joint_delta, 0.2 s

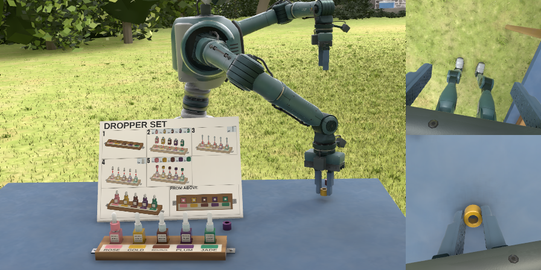R joints 75 69 -110 92 -99 55 -32, 402 -419 31, 1 -1 -100, 86 -51 1, 23. L joints 108 23 -95 91 -73 92 -112, 461 62 350, 0 0 -100, 0 -100 0, 110. Torso joints 477. Base. Camera 187 -1943 612, -9 96 -25, 100 8 -4

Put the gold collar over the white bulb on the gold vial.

R515557505547495519483491 L500500500501500500501500 B500500500
